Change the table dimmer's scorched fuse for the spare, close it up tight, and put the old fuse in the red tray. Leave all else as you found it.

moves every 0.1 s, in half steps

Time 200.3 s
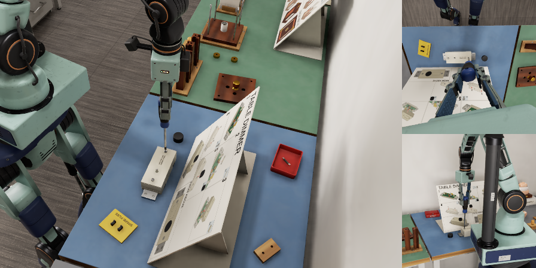C549 R492671415500600500493500600031e425554447

R500500497500392500500
R499498499500390500500
R497498500500390500500
R499500499500390500500
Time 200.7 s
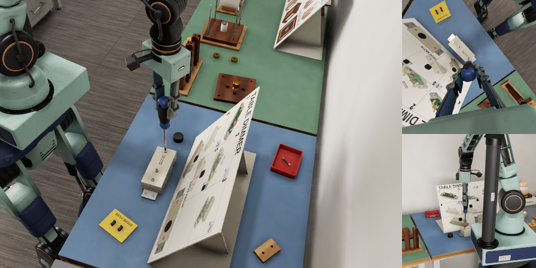C549 R492670414500600500421500562031e423551438

R499500499501388501500
R500500500501390501500
R500500500501390501500
R500500497500392500500
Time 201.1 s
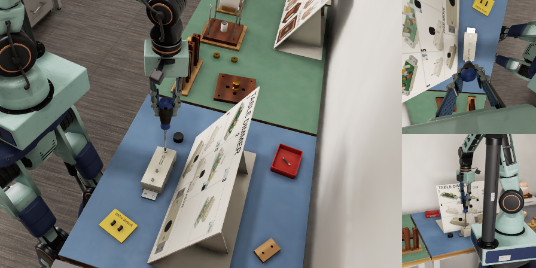C549 R492671414500600500402500483031e423551433

R501500499501392499500
R500500500501390501500
R500500500501390501500
R501500499500388500500
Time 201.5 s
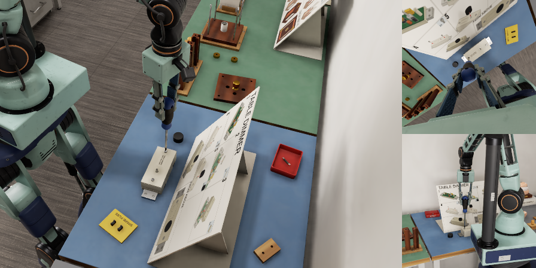C549 R492671414500600500446500416031e422550430

R501498499500390500500
R501498499500390500500e501500499
R503500500500390500500
R501500501500390500500
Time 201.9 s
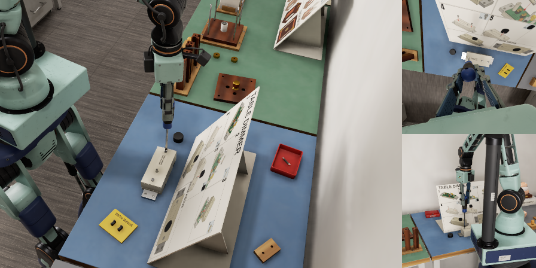C549 R492670414500600500527500404031e422550429

R500500500500390500500
R500500500501390501500
R501500501501390501500
R501500501500390500500
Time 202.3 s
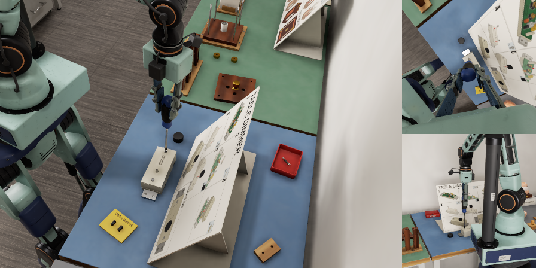C549 R493670414499600500590500456031e423550427

R500500500501390499500
R499498501501390499500
R500498500500390500500
R500500500500390500500
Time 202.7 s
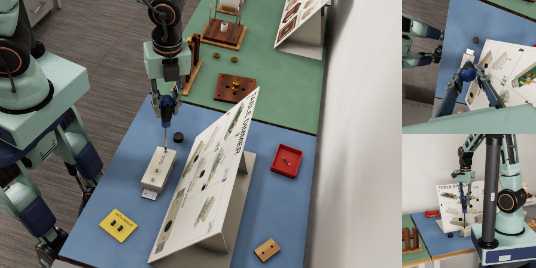C549 R493670414500600500593500537031e422550426

R500500500500390500500
R499500501500402500500e500500503
R499500501500438500500
R500500503500470500500
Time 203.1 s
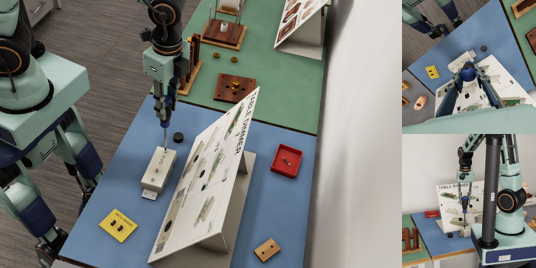C549 R492671414500600500556500583031e422550426

R500500500500486500500
R500498500500488500500
R500500500500486500500
R500500500500486500500
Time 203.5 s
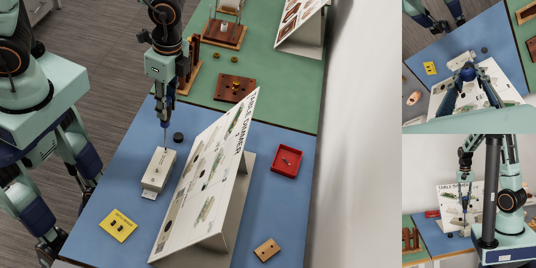C549 R492670414500600500547500588031e422550426

R500500500501486501500
R500498500501486501500
R500500500500488500500
R499500499500488500500
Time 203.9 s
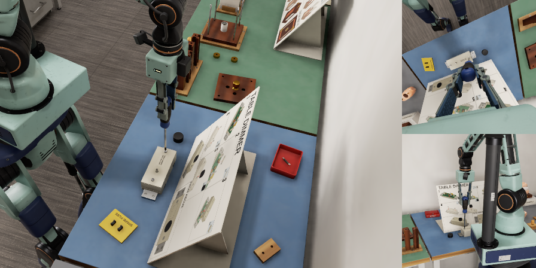C549 R492671414500600500538500592031e422550425

R499500499500486500500
R500498500500486500500
R500500500500486500500
R499500501500486500500e499500486
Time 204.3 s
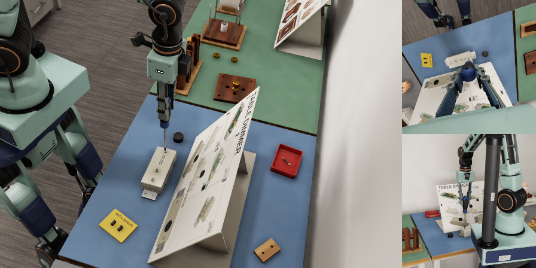C549 R492671414499600500528500596031e422550425

R499502501500488500500e497500473
R501498499501488499500e496500472
hold
hold
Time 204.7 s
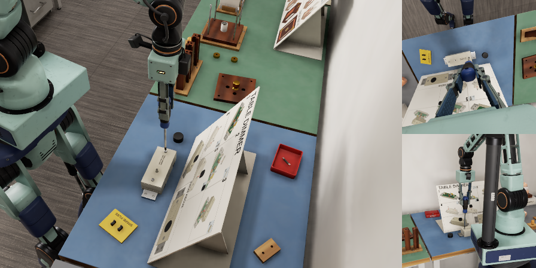C549 R492670414500600500521500598031e421550420

hold
R500508500500516500500
R501516499500538500500
R501512499499568501500
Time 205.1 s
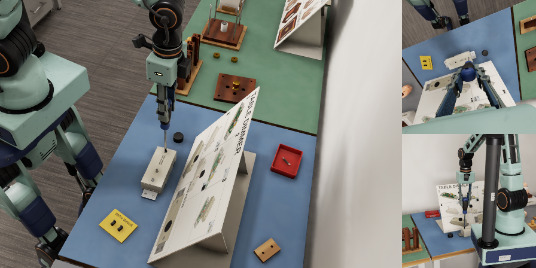C549 R493672414500600500541500591031e423550420

R500506500499594501500
R499506499500608500500
R499506499500612500500
R499506501500612500500
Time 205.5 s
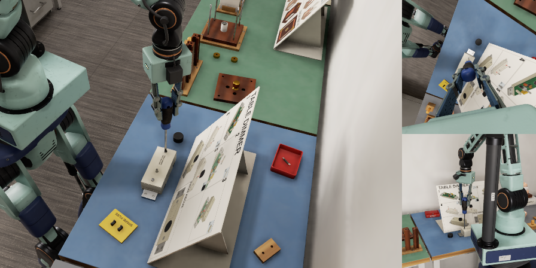C549 R493672414500600500594500534031e423550421

R499506501499610501500
R500506500500610500500
R500506500500612500500
R500506500500612500500
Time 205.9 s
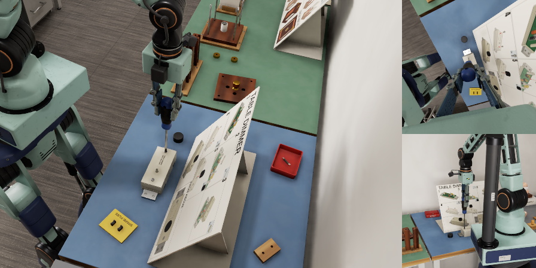C549 R492672414500600500588500453031e423550422

R499506501500610500500
R499506501500612500500
R499506501499610499500
R500506500500612500500
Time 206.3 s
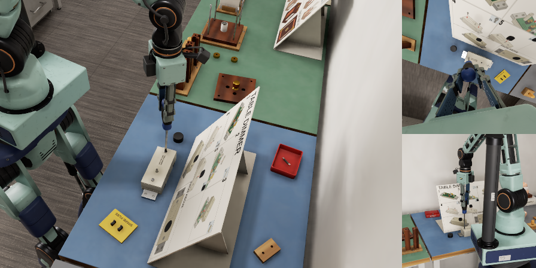C549 R492672414499600499524500403031e423550423

R500506500501612499500
R500506500499612499500
R499506501499612499500
R500506500499610499500
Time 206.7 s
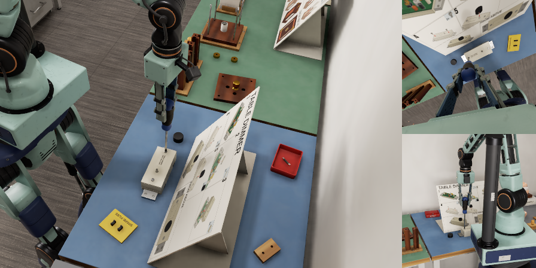C549 R492672414499600500444500417031e423550424

R500506500499612499500
R500506500499612499500
R500506500499610499500
R500504500499612499500
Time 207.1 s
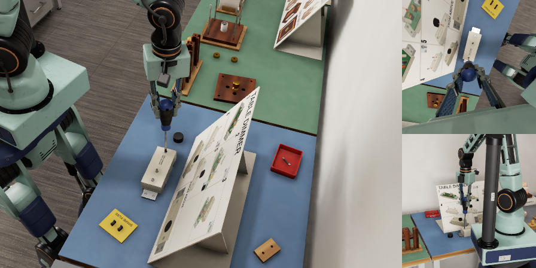C549 R492672414500600500401500485031e423550425

R501504501499612499500
R501504501499612499500
R500504500500612500500
R501504499500610500500
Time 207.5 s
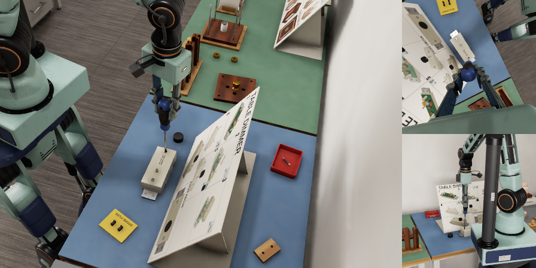C549 R492672414500600500424500565031e423550426

R500504500499612501500
R501504501497610500500
R500504500500604500500
R500504500500574500500
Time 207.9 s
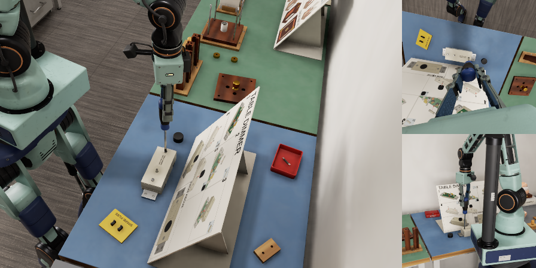C549 R493672414500600500491500600031e423550427

R500504500500542500500
R500504500500528500500e505502513
R497506500500524500500e508504529
R499506501499522501500e509506546
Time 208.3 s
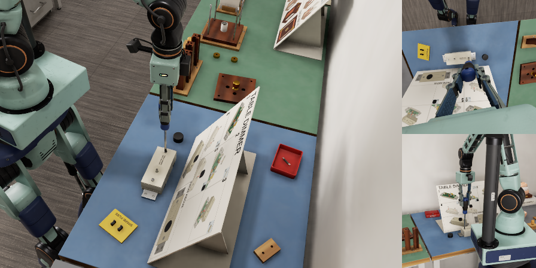C549 R493672414500600501512499599031e424550430

R499506501499522501500e511510553
R499504501499522501500e512512555
R499504501499522501500e512514555
R500504500499522501500e514516556
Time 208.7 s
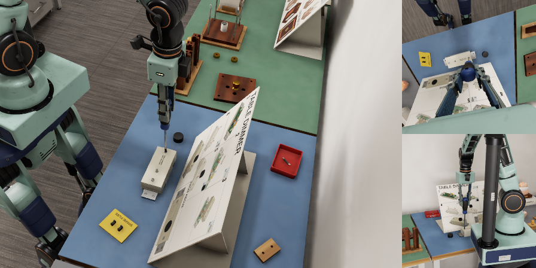C549 R493672414500600501529499596031e425552440

R500504500499520501500e511514548
hold
hold
hold
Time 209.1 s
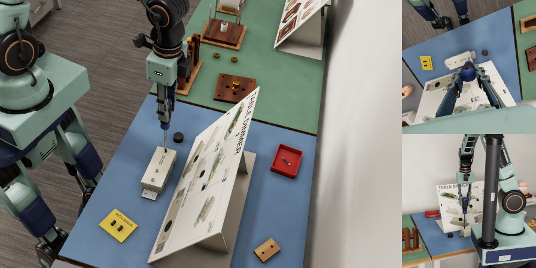C549 R493672414500600500535500594031e427554446

R500496500500484500500e499502513
R499488501500462500500e495504520
R500488503500430500500e493498502
R499496501500404500500
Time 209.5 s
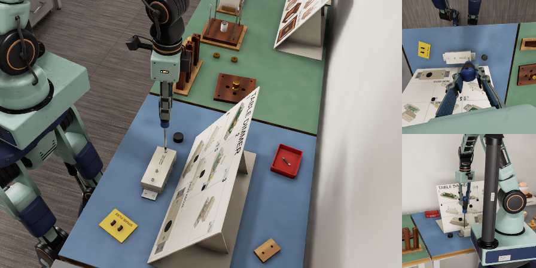C549 R493671415500600500497500600031e426554447

R500500497500394500500
R499500499500392500500
R499498501500388500500
R500498500501390501500
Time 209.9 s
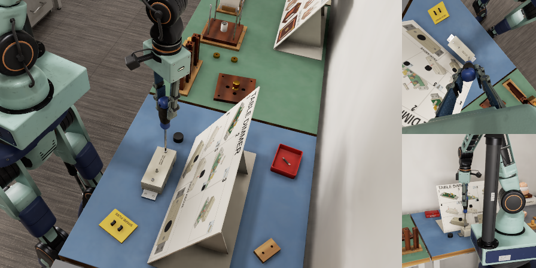C549 R492671415500600500424500565031e423551439

R500500500501390501500
R500500500501390501500
R499500499500390500500
R499500499501390499500
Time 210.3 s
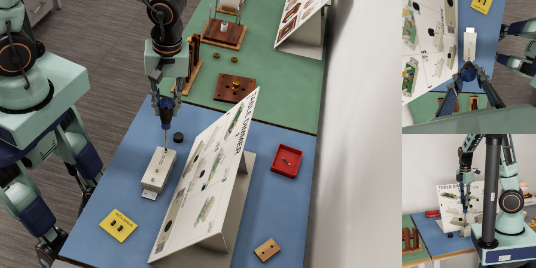C549 R492671414500600500401500487031e423550433

R499500499501390501500
R499498499501390501500
R500500500500392500500
R500500500500390500500
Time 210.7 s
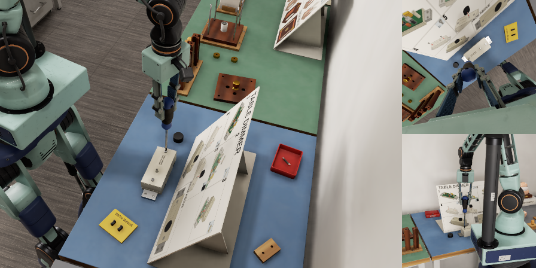C549 R492671414500600500443500418031e422550430

R501500499500390500500
R501500499501390501500
R501500499501390501500e501500499
R501500499500390500500
